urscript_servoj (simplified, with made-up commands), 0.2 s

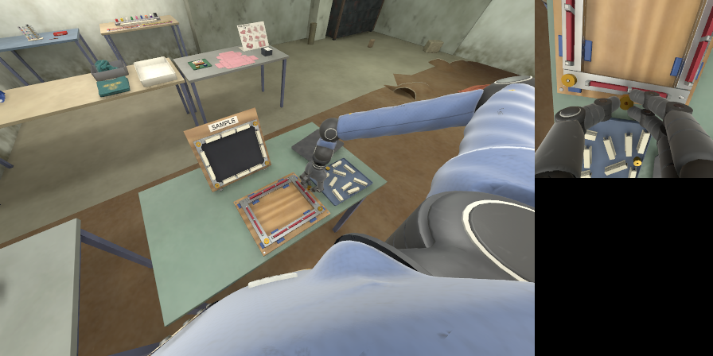R joints 83 72 -112 121 -64 -18 121, 527 -454 90, 3 0 -100, 97 25 3, 12, tips 0 -17 176, 15 18 177, -15 17 178. Torso joints 913. Base. Camera 123 -39 871, 56 -23 -80, -39 -92 0
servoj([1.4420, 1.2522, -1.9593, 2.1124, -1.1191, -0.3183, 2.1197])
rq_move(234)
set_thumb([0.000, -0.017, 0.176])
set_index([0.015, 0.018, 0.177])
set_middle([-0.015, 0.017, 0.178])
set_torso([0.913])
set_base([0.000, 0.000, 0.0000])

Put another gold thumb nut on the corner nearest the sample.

servoj([1.4262, 1.1291, -1.9360, 2.1278, -1.1482, -0.3360, 2.1130])
rq_move(255)
set_thumb([0.000, -0.007, 0.172])
set_index([0.015, 0.011, 0.175])
set_middle([-0.015, 0.008, 0.175])
set_base([0.000, 0.000, -0.0001])
